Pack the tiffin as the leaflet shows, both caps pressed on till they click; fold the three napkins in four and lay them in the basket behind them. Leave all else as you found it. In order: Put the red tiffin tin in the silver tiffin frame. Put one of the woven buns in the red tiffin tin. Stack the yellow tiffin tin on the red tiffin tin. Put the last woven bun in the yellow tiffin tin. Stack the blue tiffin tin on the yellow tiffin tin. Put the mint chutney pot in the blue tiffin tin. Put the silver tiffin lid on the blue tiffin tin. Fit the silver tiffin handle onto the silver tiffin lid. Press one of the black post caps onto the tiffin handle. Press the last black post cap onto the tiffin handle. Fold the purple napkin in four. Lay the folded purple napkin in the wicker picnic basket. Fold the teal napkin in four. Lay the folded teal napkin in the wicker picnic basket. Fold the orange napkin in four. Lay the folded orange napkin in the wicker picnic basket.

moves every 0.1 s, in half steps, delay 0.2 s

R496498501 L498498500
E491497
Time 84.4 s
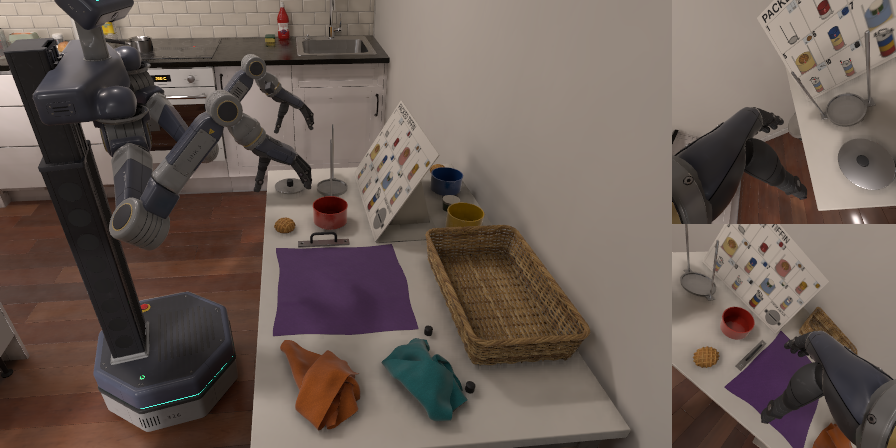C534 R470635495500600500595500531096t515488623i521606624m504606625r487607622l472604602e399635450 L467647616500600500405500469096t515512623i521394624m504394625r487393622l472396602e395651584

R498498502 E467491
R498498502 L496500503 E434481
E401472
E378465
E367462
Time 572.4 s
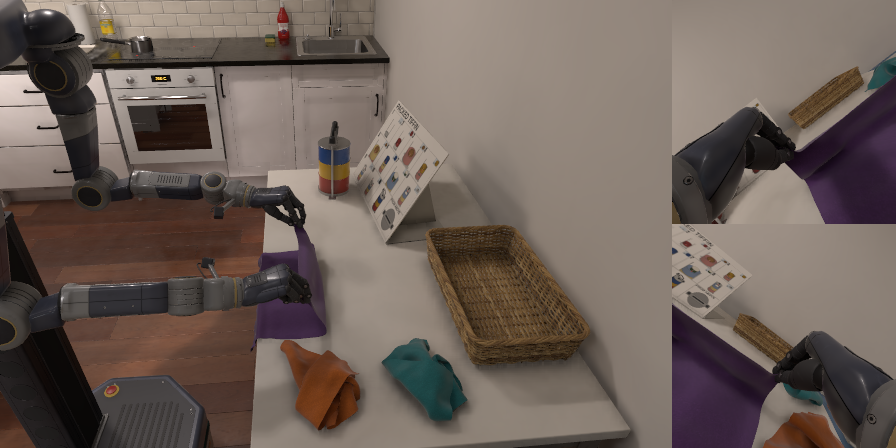C534 R485666429564574521570432523000t515542626i524548625m506549627r490543556l478542551e359645394 L478666499567573490427568511000t515460625i524452625m504451626r490457556l478459551e348646507

R472516500 L474514500502500504500
R474514498500500504500 L476514500
R476512498 L478512498500500504500
R482508496498500502500 L484510499
R490506499 L490504499
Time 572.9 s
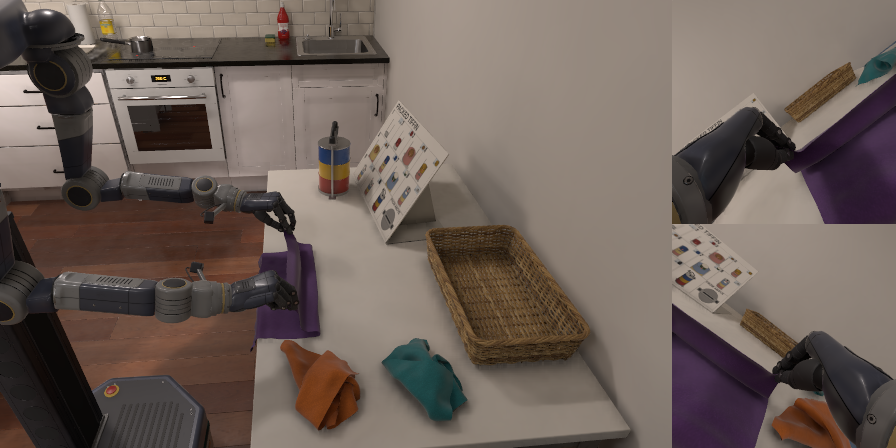C534 R478671429562576520573435523000t515542626i524548625m506549627r490543556l478542551e352645408 L471671499565576491425565511000t515460625i524452625m504451626r490457556l478459551e342645507

hold
R496500498
L498500500
hold
R498500500
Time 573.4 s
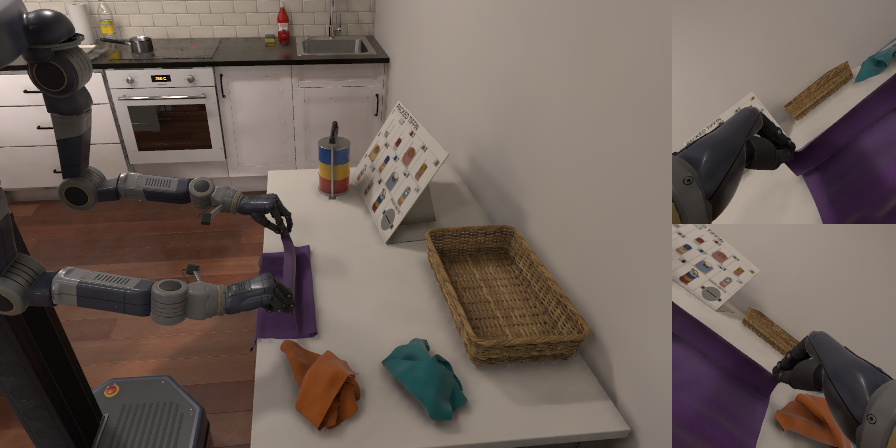C534 R476672429561577520573436524000t515542626i524548625m506549627r490543556l478542551e350644413 L470672499564577491424564511000t515460625i524452625m504451626r490457556l478459551e340645507

hold
hold
R498496500 L498496498
R496492498 L496492498
R494486495500500498500 L494488497500500498500
R492482495 L492484495
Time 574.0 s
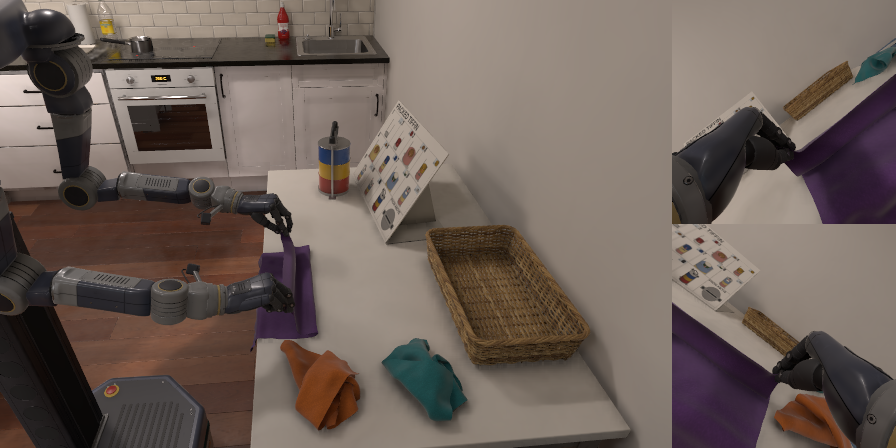C534 R476671429561577520573436524000t515542626i524548625m506549627r490543556l478542551e350644413 L470671498564577491424564511000t515460625i524452625m504451626r490457556l478459551e340645507

R488478495502500498500 L491478493500500496500
R487478493502500496500 L487476493498500496500
R482488494503500494500 L481484490499500494500
R476500494503500492500 L477498492499500492500
R476510496 L478508494499502492500
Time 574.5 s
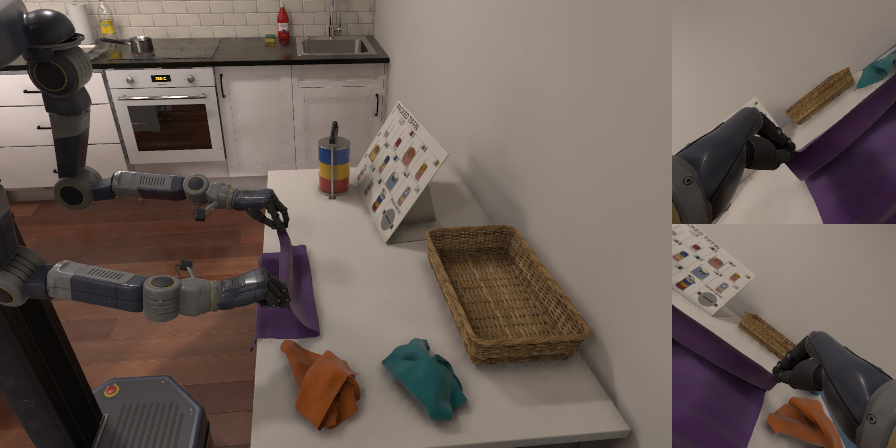C534 R474667427563575520571434523000t515542626i524548625m506549627r490543556l478542551e348643418 L467667497566575490426567511000t515460625i524452625m504451626r490457556l478459551e338645507

R480514498501500494500 L480514498501500494500
R480518496503500494500 L480518500500500496500
R478520496503500494500 L478522500498500496500
R478520498 L480520498499500494500
R480518498500500496500 L480516498501500492500
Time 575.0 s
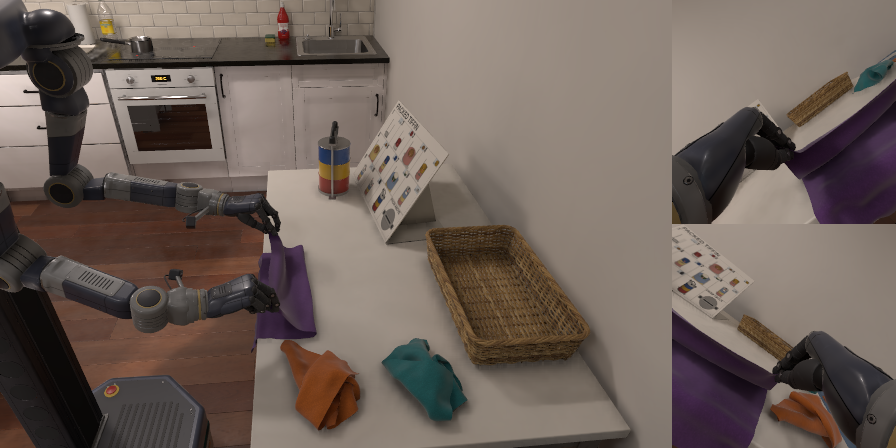C534 R469670426568570522567429521000t515542626i524548625m506549627r490543556l478542551e345641425 L462670496570571489430570511000t515460625i524452625m504451626r490457556l478459551e332643507

R480518498503498494500 L478516498501500494500e487496487
R478518496503500494500 L478518498499500494500e487496489
R478520498503500494500 L478520498499500494500e489496487
R480518498503500494500 L480518498501500494500
R480518496503500494500 L478518496501500494500
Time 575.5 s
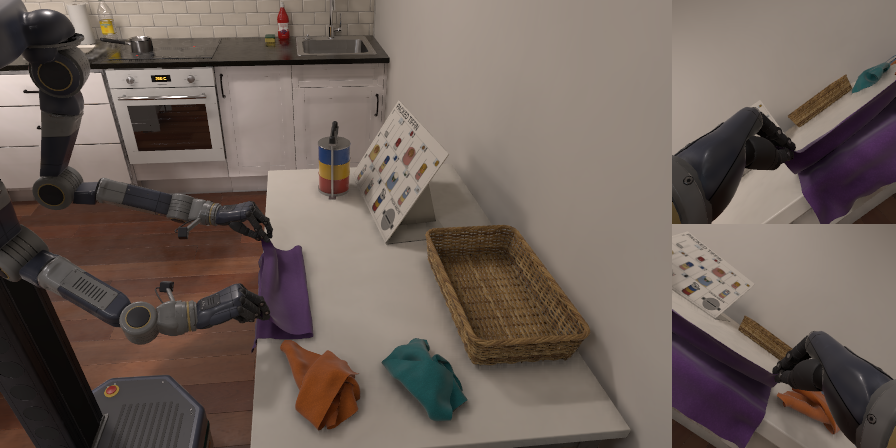C534 R463675426571567523563425520000t515542626i524548625m506549627r490543556l478542551e343639430 L457675496574566489434575510000t515460625i524452625m504451626r490457556l478459551e328642502

R478518498503500494500 L478518498499500494500
R478520498501500494500 L480520498499500494500
R478520496501500494500 L480520498499500492500e498496478
R480518498503500494500 L478518498499500492500e500496476
R480518498503500494500 L478518498499500494500e500496480
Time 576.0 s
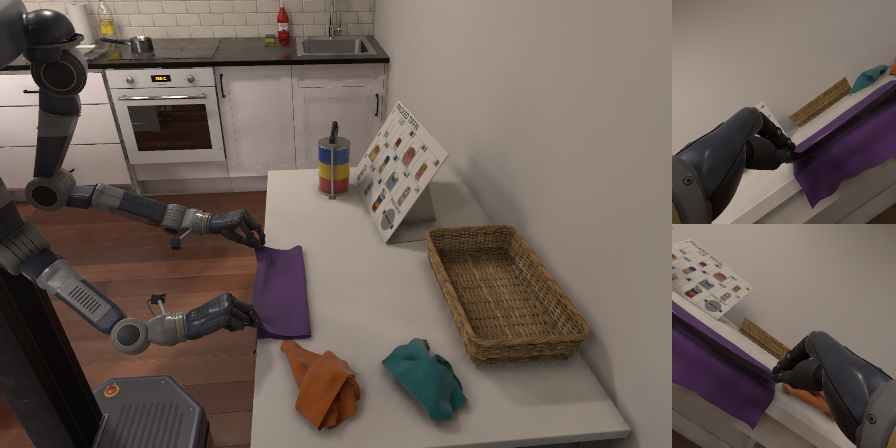C534 R458680425575562524559422519000t515542626i524548625m506549627r490543556l478542551e343637434 L451680495578562489439579509000t515460625i524452625m504451626r490457556l478459551e326641499

R478518498503498494500 L478518498499500494500e501496484
R478518496503500494500 L478518498501500494500e501498486
R480518496501500494500 L480518498501500494500e503498486
R482516498501500494500 L482514498499500494500e505500488
R488510499 L488510499e505500490
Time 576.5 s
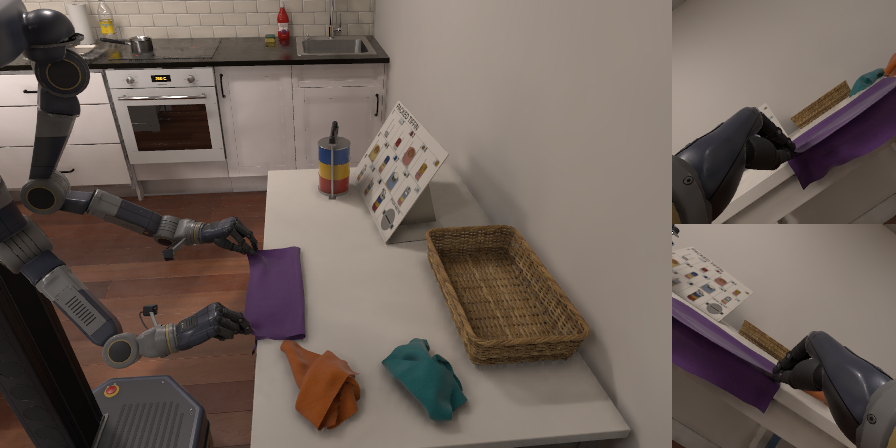C534 R453685425578557525555418517000t515542626i524548625m506549627r490543556l478542551e344637435 L446685495581557489444582509000t515460625i524452625m504451626r490457556l478459551e326640493

R492506499502500498500 L492506499e505500490
hold
L498500500
hold
L498500500500500498500
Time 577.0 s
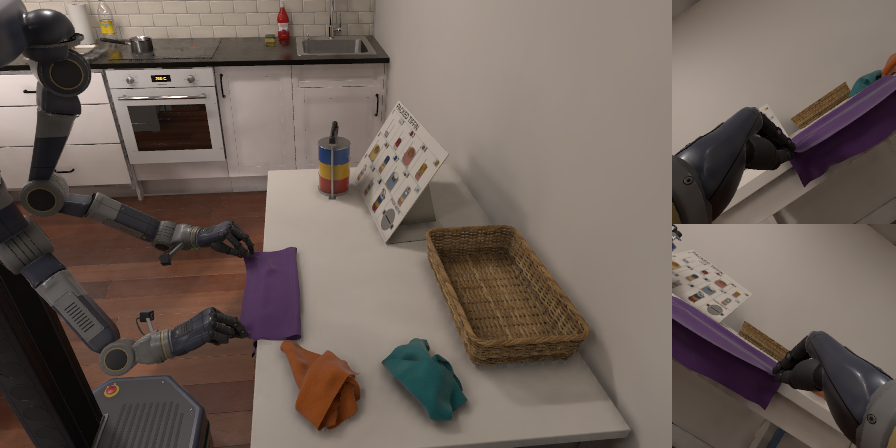C534 R451688425580555526552416516000t515542626i524548625m506549627r490543556l478542551e345637434 L444687495583555488446584508000t515460625i524452625m504451626r490457556l478459551e326640490

hold
hold
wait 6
R500496500 L500496500
R506492501 L506492501500500502500e503498492
R512486501498500502500 L512484499500500504500e503498488
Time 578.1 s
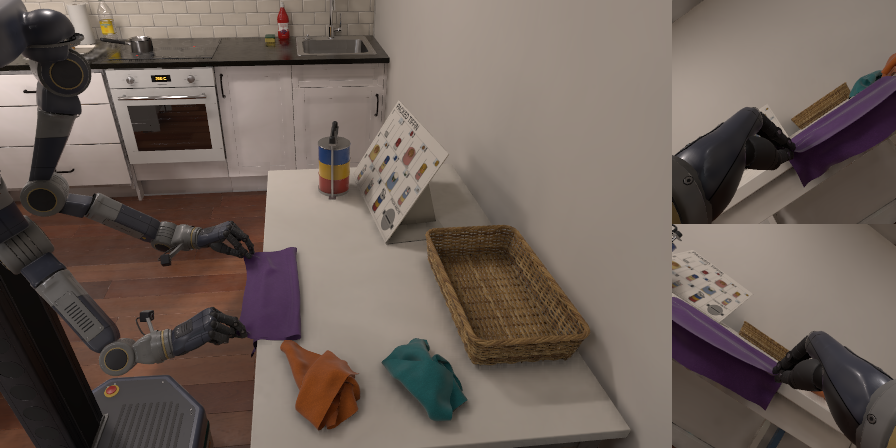C534 R451687425579555526553416516000t515542626i524548625m506549627r490543556l478542551e345637434 L444688495583554488446584508000t515460625i524452625m504451626r490457556l478459551e327640491

R518480500498500504500 L518478502502500504500e503500494
R522474502497500506500 L522474502501500506500
R526470502497500506500 L526470502501500506500
R528468504498500504500 L528470502499500506500
R528470502498500504500 L528470502499500506500
